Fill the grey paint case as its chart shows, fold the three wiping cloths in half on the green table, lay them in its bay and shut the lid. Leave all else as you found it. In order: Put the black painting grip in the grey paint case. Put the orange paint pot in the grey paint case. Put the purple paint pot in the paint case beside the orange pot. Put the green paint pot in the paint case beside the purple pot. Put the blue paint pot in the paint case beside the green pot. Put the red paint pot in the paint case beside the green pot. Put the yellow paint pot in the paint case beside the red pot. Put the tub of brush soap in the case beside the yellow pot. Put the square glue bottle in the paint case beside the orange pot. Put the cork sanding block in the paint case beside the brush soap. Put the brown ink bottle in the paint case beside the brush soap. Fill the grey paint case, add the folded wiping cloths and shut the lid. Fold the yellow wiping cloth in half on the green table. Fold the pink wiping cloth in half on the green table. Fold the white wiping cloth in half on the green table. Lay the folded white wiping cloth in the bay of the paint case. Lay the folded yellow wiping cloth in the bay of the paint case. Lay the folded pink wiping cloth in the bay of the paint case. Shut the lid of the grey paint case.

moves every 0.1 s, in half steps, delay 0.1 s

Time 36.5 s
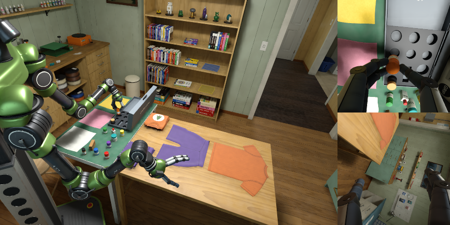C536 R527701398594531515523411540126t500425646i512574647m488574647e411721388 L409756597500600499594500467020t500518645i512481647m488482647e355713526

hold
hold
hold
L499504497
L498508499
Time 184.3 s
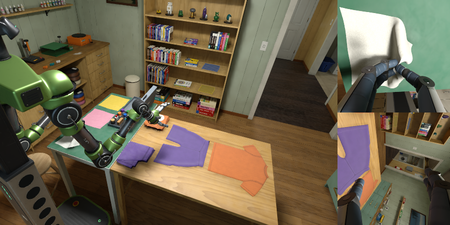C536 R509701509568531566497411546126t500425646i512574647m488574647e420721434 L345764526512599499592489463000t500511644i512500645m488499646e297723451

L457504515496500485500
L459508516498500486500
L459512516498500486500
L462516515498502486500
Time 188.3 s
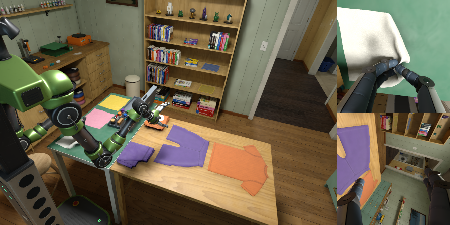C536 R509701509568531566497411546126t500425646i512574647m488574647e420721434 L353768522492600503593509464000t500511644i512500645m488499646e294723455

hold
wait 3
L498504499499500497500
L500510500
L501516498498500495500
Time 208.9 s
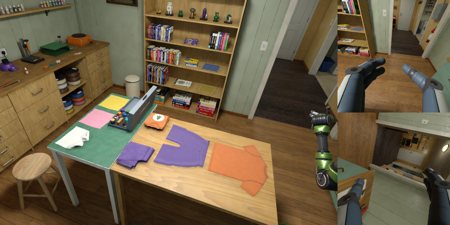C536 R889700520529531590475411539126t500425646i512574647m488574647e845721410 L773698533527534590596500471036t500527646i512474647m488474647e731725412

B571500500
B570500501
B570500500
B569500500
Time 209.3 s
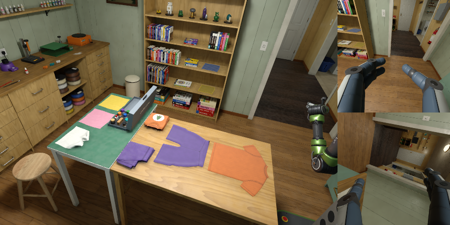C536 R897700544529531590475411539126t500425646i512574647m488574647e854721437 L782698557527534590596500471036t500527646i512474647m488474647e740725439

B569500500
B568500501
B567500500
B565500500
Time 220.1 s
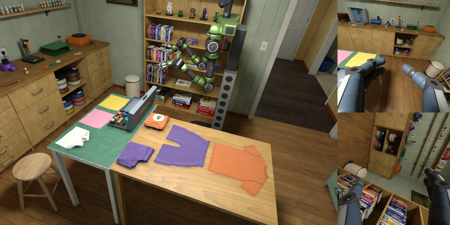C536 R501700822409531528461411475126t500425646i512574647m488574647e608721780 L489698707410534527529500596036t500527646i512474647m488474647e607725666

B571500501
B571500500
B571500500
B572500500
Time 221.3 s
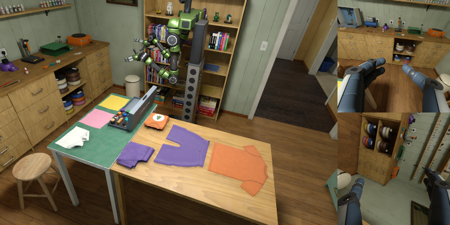C536 R416700852409531528461411475126t500425646i512574647m488574647e527721809 L404698736410534527529500596036t500527646i512474647m488474647e525725694

B566500500
B564500500
B563500501
B561500500
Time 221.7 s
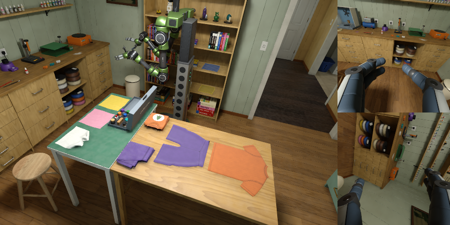C536 R393700859409531528461411475126t500425646i512574647m488574647e501721817 L381698744410534527528500596036t500527646i512474647m488474647e500725703

B560500500
B558500500
B556500500
B554500500
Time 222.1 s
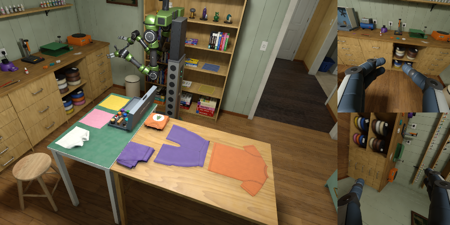C536 R370700867409531528462411475126t500425646i512574647m488574647e478721825 L358698751410534527528500596036t500527646i512474647m488474647e476725711

B552500500
B551500500
B548500500
B546500500
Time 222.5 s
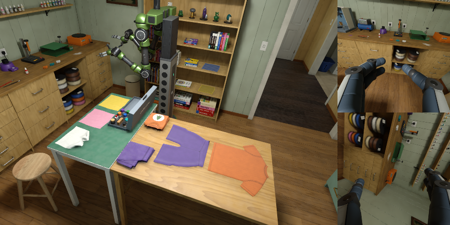C536 R347700875409531528462411475126t500425646i512574647m488574647e457721832 L335698759410534527528500596036t500527646i512474647m488474647e456725718

B543499500
B541500500
B539500500
B536500500
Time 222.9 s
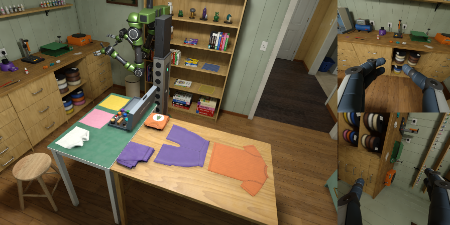C536 R331700880409531528461411475126t500425646i512574647m488574647e440721838 L319698765410534527528500596036t500527646i512474647m488474647e439725724

B533500500
B531500501
B528500500
B525500500
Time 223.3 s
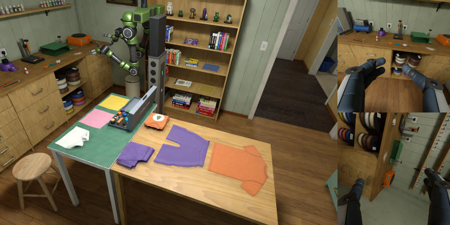C536 R318700884409531528462411475126t500425646i512574647m488574647e427721842 L306698769410534527528500596036t500527646i512474647m488474647e426725728

B522500500
B520500500
B517500500
B514500500
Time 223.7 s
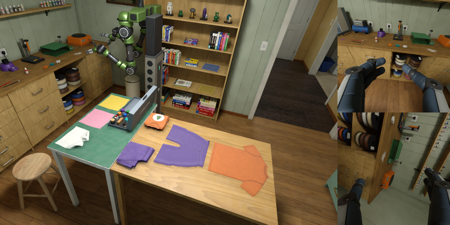C536 R309700887409531528461411475126t500425646i512574647m488574647e418721846 L298698772410534527528500596036t500527646i512474647m488474647e417725731

B511500500
B507500500
B504500500
B502499501
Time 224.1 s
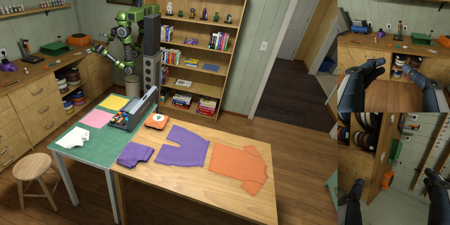C536 R305700889409531528461411475126t500425646i512574647m488574647e414721847 L294698773410534527528500596036t500527646i512474647m488474647e412725733

B502499504
B504497511
B508495520
B511493528
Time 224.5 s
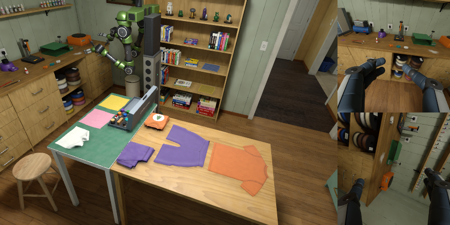C536 R303700887409531526462411474126t500425646i512574647m488574647e412721847 L294698771409534525526500596036t500527646i512474647m488474647e412725733

B514492535
B517490542
B520488550
B523487556
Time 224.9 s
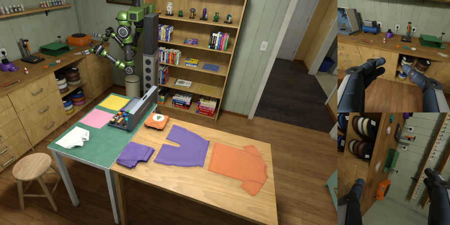C536 R287700877407531517465411470126t500425646i512574647m488574647e401721849 L290698761407534515516500599036t500527646i512474647m488474647e412725735

B525486562
B528484568
B529483573
B531482577
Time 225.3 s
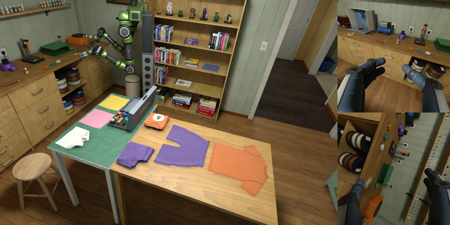C536 R264700857405531499471411465126t500425646i512574647m488574647e382721850 L288698743406534498498500600036t500527646i512474647m488474647e412725740

B533482581
B535481584
B535481587
B536481588
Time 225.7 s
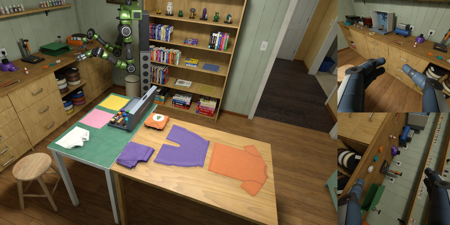C536 R240700825408531478480411459126t500425646i512574647m488574647e357721846 L289698720409534477475500597036t500527646i512474647m488474647e412725745

B536481589
B537480589
B536480589
B536481588
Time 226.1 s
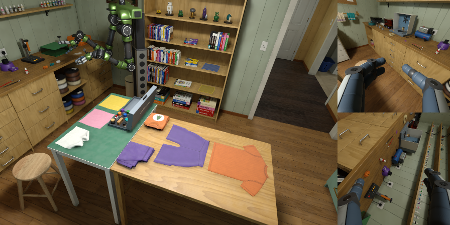C536 R223700785416531455491411455126t500425646i512574647m488574647e331721834 L297698696418534454452500588036t500527646i512474647m488474647e409725751

B535482585
B534482582
B532482579
B530483575
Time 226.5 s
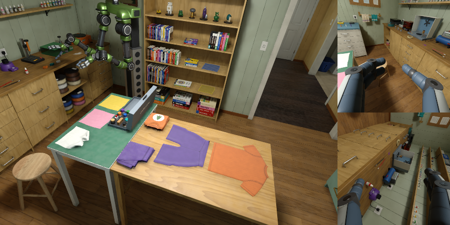C536 R217700744429531437502411454126t500425646i512574647m488574647e310721817 L310698675431534436432500573036t500527646i512474647m488474647e406725755

B528484571
B526485565
B523486559
B521488552
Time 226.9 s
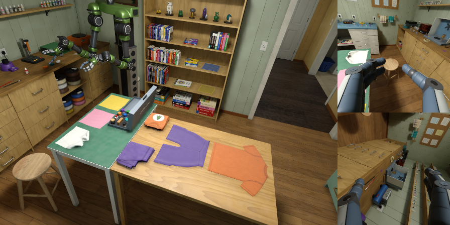C536 R219700710443531424511411455126t500425646i512574647m488574647e295721800 L324698661445534424419500559036t500527646i512474647m488474647e402725759

B518489546
B516491539
B512492531
B509495523
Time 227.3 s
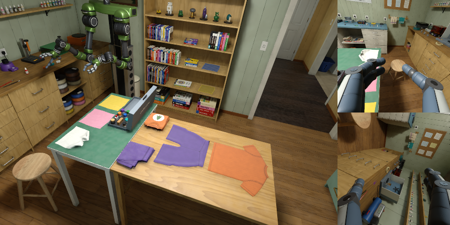C536 R223700691452531418516411457126t500425646i512574647m488574647e288721787 L333698654454534418413500549036t500527646i512474647m488474647e399725760

B506496515
B503498508
B502498505
B503496510
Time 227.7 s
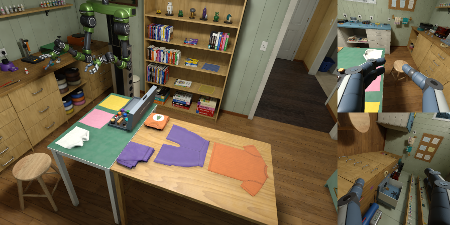C536 R226700683457531416518411458126t500425646i512574647m488574647e286721782 L338698651458534416410500545036t500527646i512474647m488474647e398725761

B506491519
B508486528
B511482536
B514479544
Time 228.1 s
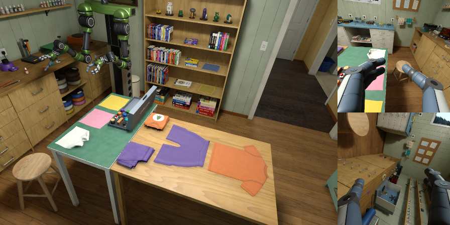C536 R229700677460531414520411459126t500425646i512574647m488574647e283721778 L342698650462534414409500540036t500527646i512474647m488474647e396725762

B517476552
B520473560
B522470566
B524468572
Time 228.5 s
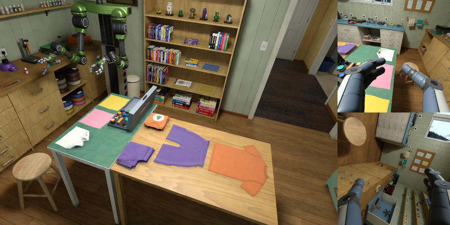C536 R236700655475531408526411463126t500425646i512574647m488574647e275721766 L352698648477534409403500525036t500527646i512474647m488474647e389725767

B525465576
B527463581
B528462584
B529462587
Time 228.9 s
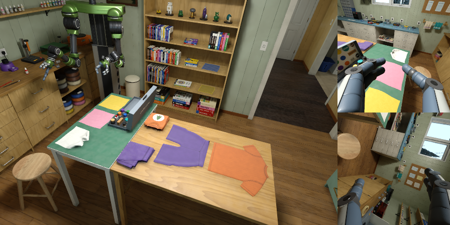C536 R253700629496531405534411469126t500425646i512574647m488574647e266721747 L367698647497534406400500503036t500527646i512474647m488474647e378725771

B529461588
B529460588
B529460587
B529461586
